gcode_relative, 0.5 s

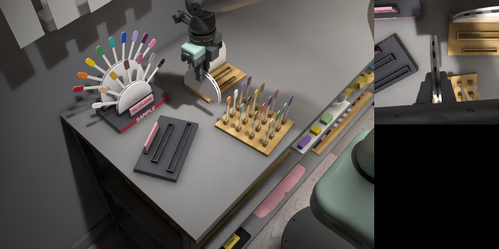R 526 181 146, 1 0 -100, 4 -100 0, 11. Camera 21 716 793, 48 -44 -76, -71 -70 -4

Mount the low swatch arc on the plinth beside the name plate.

G91 G1 X-9.4 Y64.9 Z1.5 A0.1 B-0.7 C47.8 S0.0
